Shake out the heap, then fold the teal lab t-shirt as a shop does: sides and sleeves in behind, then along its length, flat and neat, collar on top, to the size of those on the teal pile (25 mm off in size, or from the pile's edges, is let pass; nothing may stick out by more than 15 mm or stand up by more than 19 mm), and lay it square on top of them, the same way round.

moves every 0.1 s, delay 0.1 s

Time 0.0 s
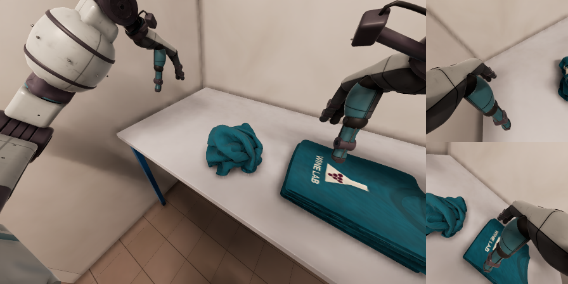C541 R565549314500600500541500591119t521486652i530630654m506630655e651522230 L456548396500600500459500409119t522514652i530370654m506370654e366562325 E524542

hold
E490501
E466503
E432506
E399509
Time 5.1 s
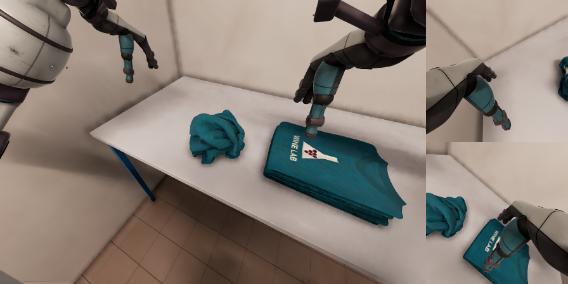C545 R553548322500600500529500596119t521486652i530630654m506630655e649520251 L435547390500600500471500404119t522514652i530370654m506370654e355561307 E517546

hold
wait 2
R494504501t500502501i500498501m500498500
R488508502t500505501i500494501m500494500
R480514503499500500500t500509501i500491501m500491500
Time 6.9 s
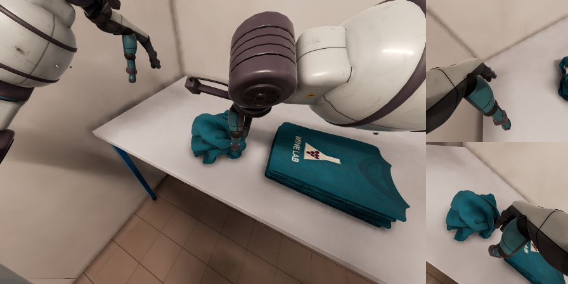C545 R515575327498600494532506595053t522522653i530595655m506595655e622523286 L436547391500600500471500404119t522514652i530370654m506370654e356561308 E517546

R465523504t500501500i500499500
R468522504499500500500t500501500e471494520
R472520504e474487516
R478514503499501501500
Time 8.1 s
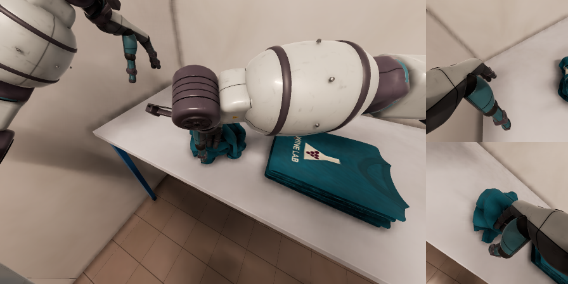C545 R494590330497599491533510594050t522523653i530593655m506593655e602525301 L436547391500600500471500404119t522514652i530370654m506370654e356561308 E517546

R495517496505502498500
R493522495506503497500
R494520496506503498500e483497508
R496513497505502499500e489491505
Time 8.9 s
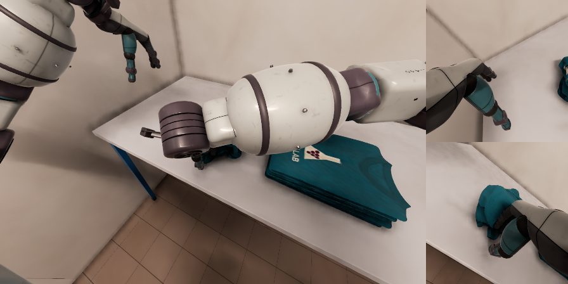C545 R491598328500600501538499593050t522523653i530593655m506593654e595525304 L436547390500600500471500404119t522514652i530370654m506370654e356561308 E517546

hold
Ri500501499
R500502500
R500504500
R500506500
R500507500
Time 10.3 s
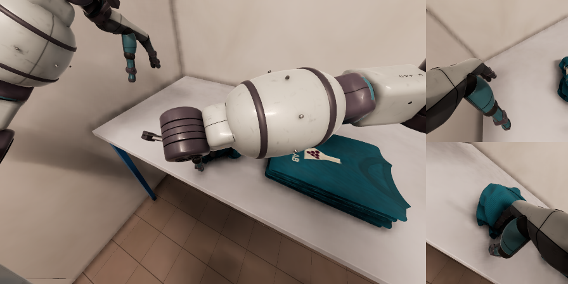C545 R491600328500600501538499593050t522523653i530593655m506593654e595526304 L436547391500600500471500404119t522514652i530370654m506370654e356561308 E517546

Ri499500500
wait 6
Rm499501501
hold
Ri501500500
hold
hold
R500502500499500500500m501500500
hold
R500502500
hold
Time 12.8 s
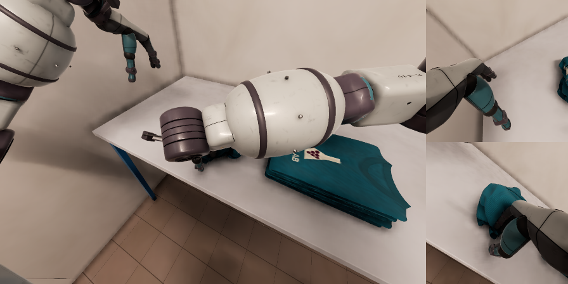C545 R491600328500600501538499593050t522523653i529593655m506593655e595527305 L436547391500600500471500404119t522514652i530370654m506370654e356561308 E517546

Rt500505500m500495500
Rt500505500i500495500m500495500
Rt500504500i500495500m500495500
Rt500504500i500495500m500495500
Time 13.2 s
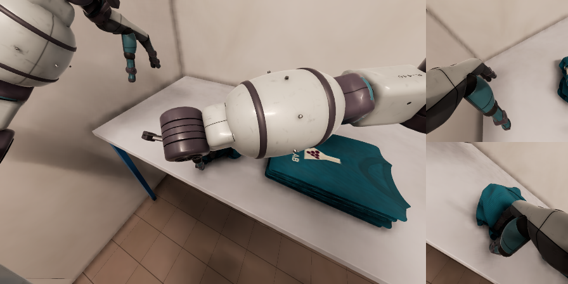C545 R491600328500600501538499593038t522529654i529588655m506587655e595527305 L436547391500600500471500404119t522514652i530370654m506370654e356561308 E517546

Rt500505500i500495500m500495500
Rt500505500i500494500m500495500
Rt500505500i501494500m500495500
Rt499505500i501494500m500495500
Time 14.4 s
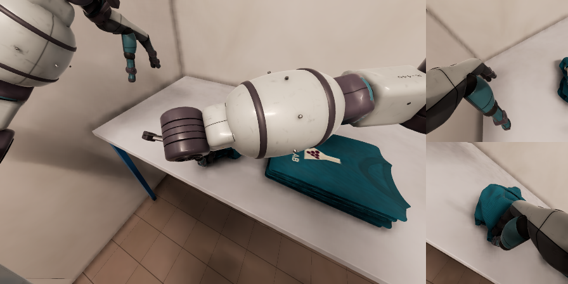C545 R491601328500600500538500593002t522546654i530568655m506568655e595527304 L436547391500600500471500404119t522514652i530370654m506370654e356561308 E517546

Rt500506500i500493499m500495500
R500502500t500506500m500495500
Rt500504499m500499500
R500502500t502517494i499487495m500495497
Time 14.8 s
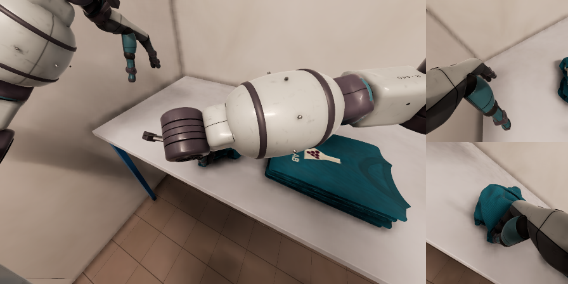C545 R491601328500600500538500593000t521550654i530564655m506562655e595527304 L436547391500600500471500404119t522514652i530370654m506370654e356561308 E517546

R500502500t503530487i498479491m501491495
R500503500t505537483i498474488m501489494
hold
hold
hold
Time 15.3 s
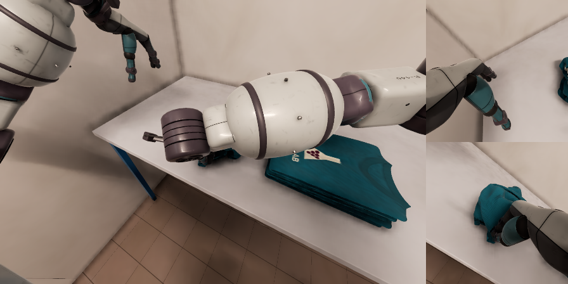C545 R491601328500600500538500593000t520554653i530563655m507561654e595527305 L436547391500600500471500404119t522514652i530370654m506370654e356561308 E517546

hold
hold
R500503499
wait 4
R501503500
hold
hold
R500500500500500500500
R500497500
R500493500
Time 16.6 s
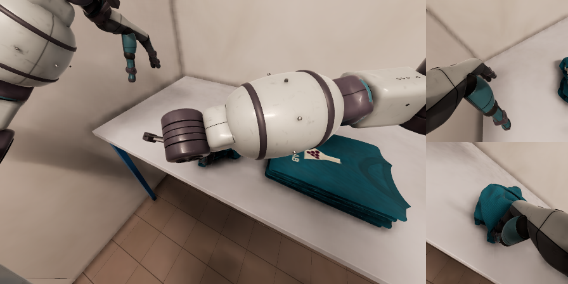C545 R491601328499600501538500593000t520554653i530563655m507561654e595527305 L436547391500600500471500404119t522514652i530370654m506370654e356561308 E517546

R500485500
R500478500
R500470500e501474496
R500467500e498458494 Le500499500
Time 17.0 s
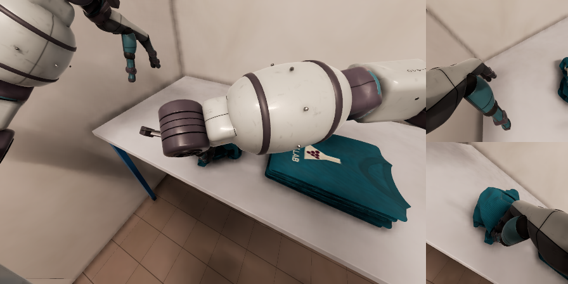C545 R491596328499600501538500593000t520554653i530563655m507561654e595524304 L436547390500600500471500404119t522514652i530370654m506370654e356561308 E517546

R500468500e498460493 Le500501500
R500474500
R500485500
Rt502498500i500501500m499504501
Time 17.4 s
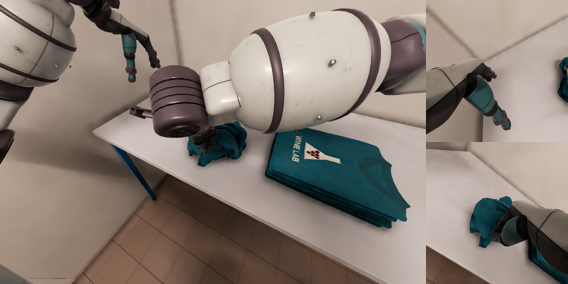C545 R491583328500600501538499593000t520554653i530563655m507561654e595510302 L436547391501600500471500404119t522514652i530370654m506370654e356561308 E517546

Rt501497500i500502500
hold
R500500500t501501499i500499499m500501500
Rt501504499i500497499m500499500
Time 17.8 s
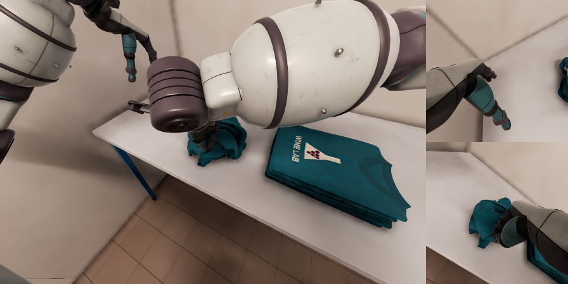C545 R491582328500600501538500593000t520551653i530565655m506564654e595510301 L436547390500600500471500404119t522514652i530370654m506370654e356561308 E517546

Rt501503499i500498499m500499500
hold
Rt501501499
Rt501502499
Rt501503499m500499499
R500500500500499500500t501501500i500501500m500501500
R500501500500497500500t501489501i500511501m500510500
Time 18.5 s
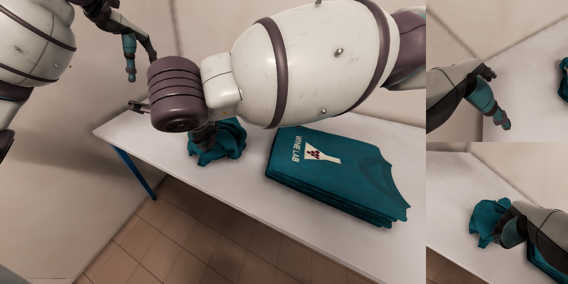C545 R491582328500600501538500593000t520551652i530565655m506564654e595510301 L436547390500600500471500404119t522514652i530370654m506370654e356561308 E517546

R500502500500493500500t501476501i501523501m499526503
R499503500500490500500t501471500i500526500m500528501
R499504500500488500500i500520499m500519499
R499505500500486500500i499510499m501508498
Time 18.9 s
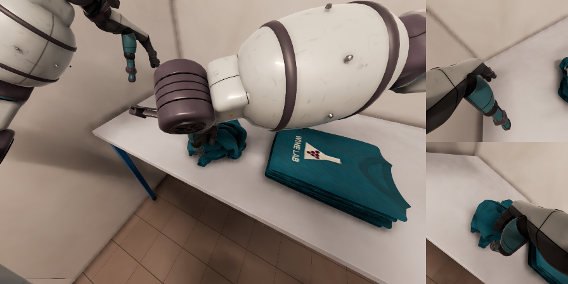C545 R491583328500600500527500596041t521527653i531589655m505589656e598510300 L436547391501600500471500404119t522514652i530370654m506370654e356561308 E517546

R499505500500485500500t500497500i499503499
R499504500500484500500i499500500
R499504500500484500500m500501500
R499505500500484501500
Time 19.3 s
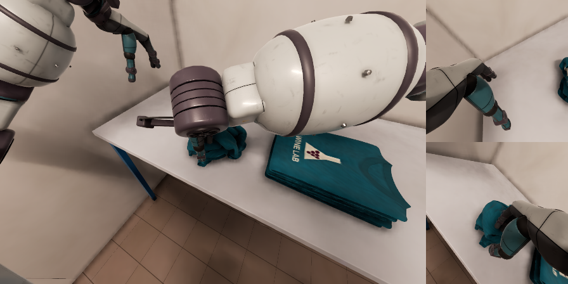C545 R490585328501600500506499600052t521521653i530594654m506594654e603512298 L436547390501600500471500404119t522514652i530370654m506370654e356561308 E517546

R499505500500485501500
R500505500500485501500
R499505500500485500500
R499505500500484500500
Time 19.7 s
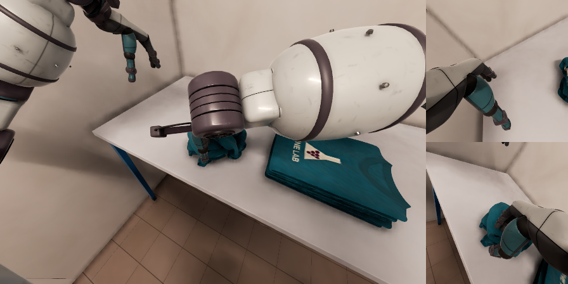C545 R490587328500600501484500599053t521521653i530594655m506594654e609515294 L436547390501600500471500404119t522514652i530370654m506370654e356561308 E517546

R499505500500484500500e514502491
R499505500499484501500e513504491 Le500499500
R499505500499485501500
R499506499499485501500
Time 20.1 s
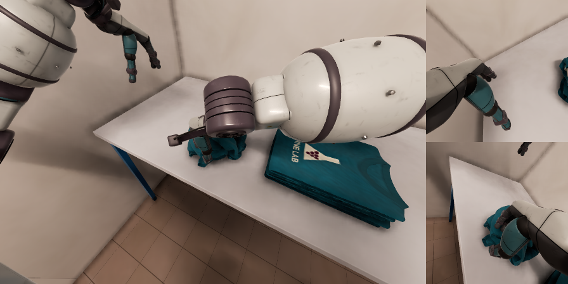C545 R490590328501600500461500592053t521521653i530594655m506594654e614516292 L436547391500600500471500404119t522514652i530370654m506370654e356561308 E517546

R499503501500485500500
R499505500500484500500
R499505500500484501500
R499505500500485501500
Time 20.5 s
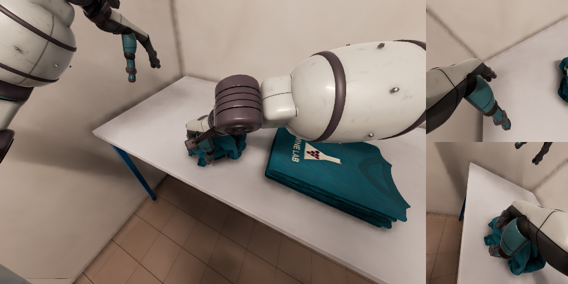C545 R489591328501600500442500581052t521521653i530594655m506594654e618519289 L436547391501600500471500404119t522514652i530370654m506370654e356561308 E517546

R499505500500485500500e505499496
R499505500500484500500
R499505500500485500500
R499505500499487501500
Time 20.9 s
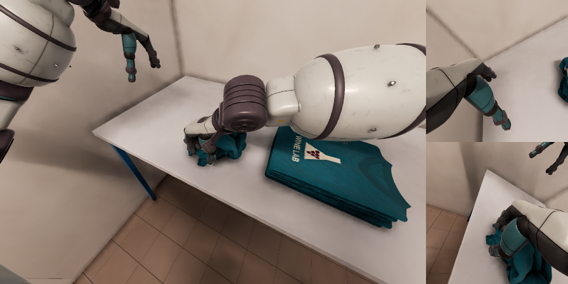C545 R489593328501600501425500566052t521521653i530594655m506594654e620519287 L436547390500600500471500404119t522514652i530370654m506370654e356561308 E517546

R499508500499490501500
R500513500
R500514500500499500500
hold
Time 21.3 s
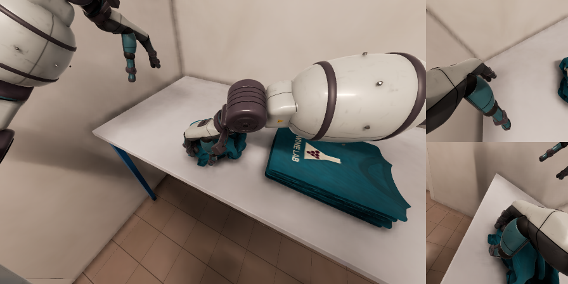C545 R488597328500600500418500557052t521521653i530594655m506594654e621522287 L436547390500600500471500404119t522514652i530370654m506370654e356561308 E517546

R500502500
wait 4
R500501500
R500503500
R500505500
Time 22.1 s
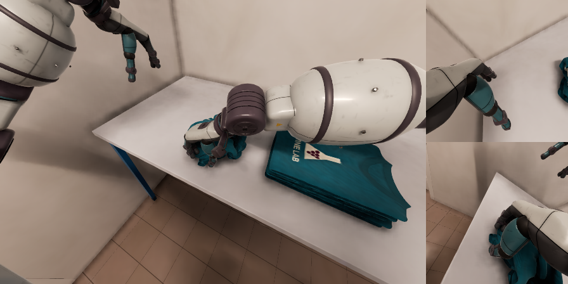C545 R488598328500600501418500557052t521521653i530594655m506594654e621523287 L436547390500600500471500404119t522514652i530370654m506370654e356561308 E517546

R500507500
R500507500
R500507500
R500507500
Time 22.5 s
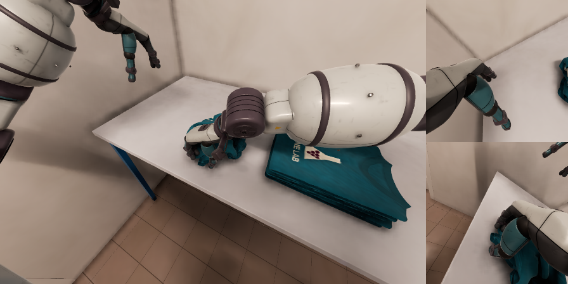C545 R488600328500600501418500557052t521521653i530594655m506594654e621525287 L436547390500600500471500404119t522514652i530370654m506370654e356561308 E517546

R500500500500500500500m500501501
hold
hold
Rm500501501
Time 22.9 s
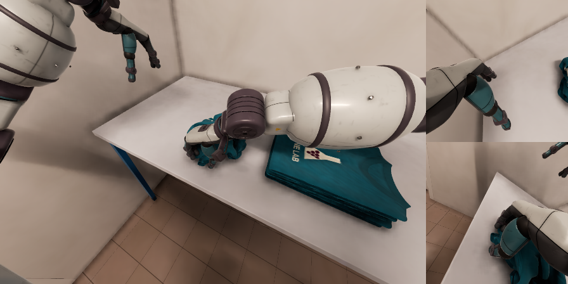C545 R488600328500600502418499557052t521521653i530594655m506594654e621525287 L436547390500600500471500404119t522514652i530370654m506370654e356561308 E517546

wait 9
Rm500502500
hold
hold
hold
R500501500499500499500
R500502500
R500503500
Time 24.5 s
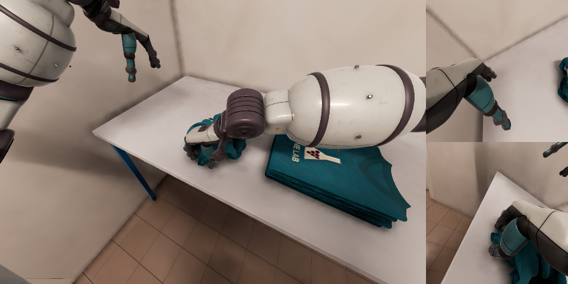C545 R488600328500600501418500557053t521521653i530594655m506595654e621525287 L436547390500600500471500404119t522514652i530370654m506370654e356561308 E517546

Rm500501500
hold
R500503501m499500500
hold
hold
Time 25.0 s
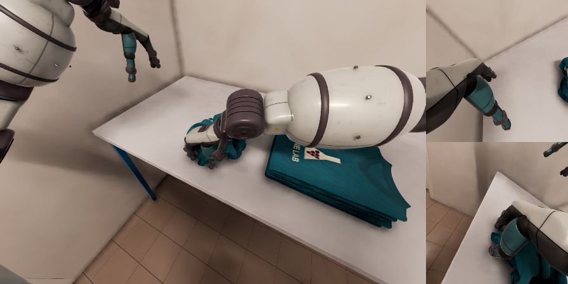C545 R488601328500600501418500557053t521521653i530594655m506595654e621525287 L436547390500600500471500404119t522514652i530370654m506370654e356561308 E517546

Rm500501501
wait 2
Rm500501501
hold
Rt501501500i500498500m500500501
Rt501505500i500495500m500496501
Ri500495500
Rt500504500i500495500m500495500
Rt500504500i500495500m500495500
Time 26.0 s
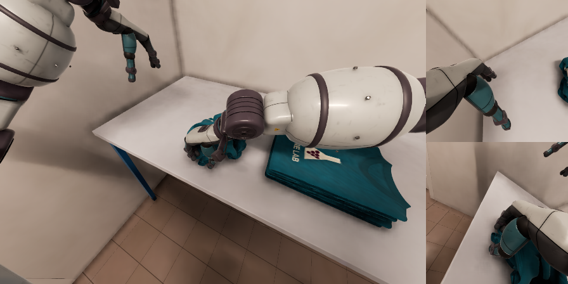C545 R488601328500600501418500557045t522525653i529590655m506591655e621525287 L436547390500600500471500404119t522514652i530370654m506370654e356561308 E517546

Ri500495500m500495500
Rt500504500i500495500m500495500
Rt500504500i500495500m500495500
Rt500504500i500495500m500495500
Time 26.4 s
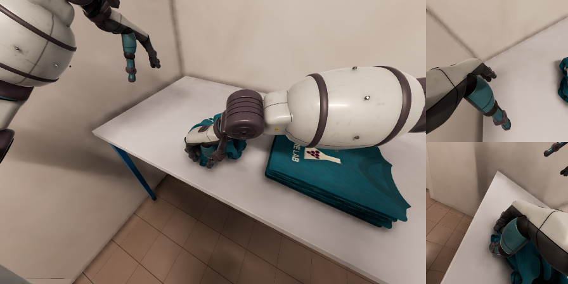C545 R488601328500600501418500557036t522529653i529584655m506586654e621525288 L436547390500600500471500404119t522514652i530370654m506370654e356561308 E517546

Rt500504500i500495500m500495500
Rt499504500i500494500m500495500
R500502500t499504500i500494500m500495500
R500503500t500504500i500494500m500495500
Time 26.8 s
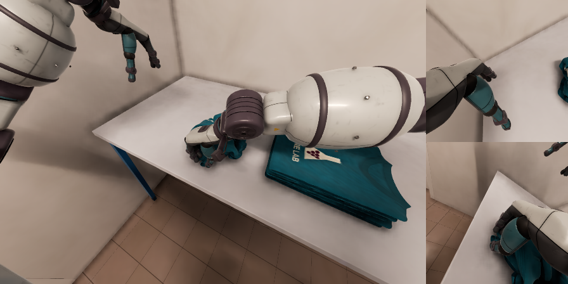C545 R488601328501600501418500557026t522533653i529578655m506580654e621525288 L436547390500600500471500404119t522514652i530370654m506370654e356561308 E517546

Rt500505500i500494500m500496500
Rt500505500i500494500m500496501
R501503499t500505500i500494500m500496501
Rt500505500i500494500m500496501
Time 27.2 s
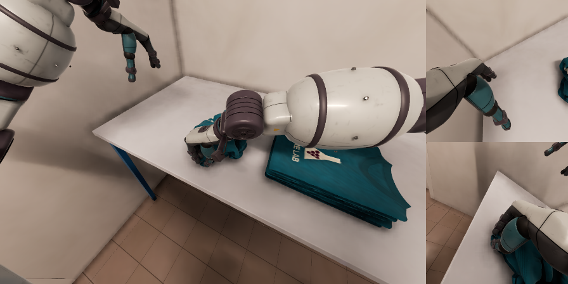C545 R488601328501600501418500557014t521538653i529570655m506575654e621526288 L436547390500600500471500404119t522514652i530370654m506370654e356561308 E517546

Rt500505500i500493499m500495500
Rt500505500i500493499m500496500
R500504500t500505500m500496500
Rt500506500m500496501
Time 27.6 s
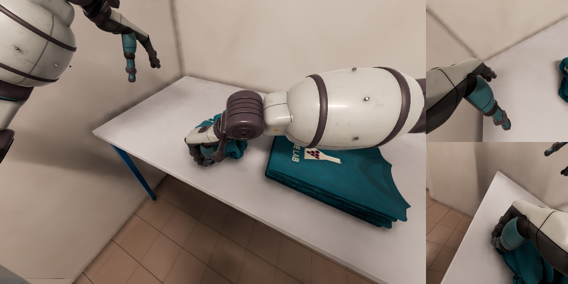C545 R488601328501600501418500557003t522543654i529563655m506569654e621526288 L436547390500600500471500404119t522514652i530370654m506370654e356561308 E517546

Rt500505499m500501500
Rt501515495i500490496m500498499
Rt503528490i499482493m500493497
Rt505538483i498475488m501489495
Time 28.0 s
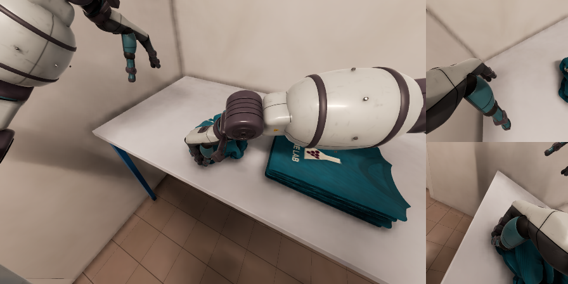C545 R488602328501600501418500557000t521545654i530562655m506567653e621526288 L436547391500600500471500404119t522514652i530370654m506370654e356561308 E517546

hold
Rt506533485
Rm500491496
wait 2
R500503500
hold
